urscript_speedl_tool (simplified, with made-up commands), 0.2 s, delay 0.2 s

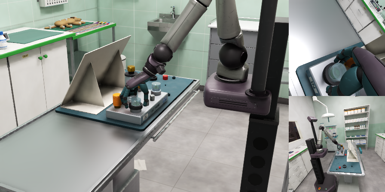R -33 550 1281, 0 100 1, -99 0 -16, 60, tips 15 9 124, 24 84 125, 7 84 125, -10 41 66, -22 39 59. Base. Camera 635, 0 37 93, 100 0 0

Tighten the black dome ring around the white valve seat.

speedl(in_tool([0.004, 0.003, -0.001, 0.00, 0.01, -1.50]), a=5)
rq_move(94)
set_thumb([0.000, 0.000, 0.000])
set_index([0.000, 0.000, 0.000])
set_middle([0.000, 0.000, 0.000])
set_ring([0.000, 0.000, 0.000])
set_little([0.000, 0.000, 0.000])
set_base([0.000, 0.000, 0.00])
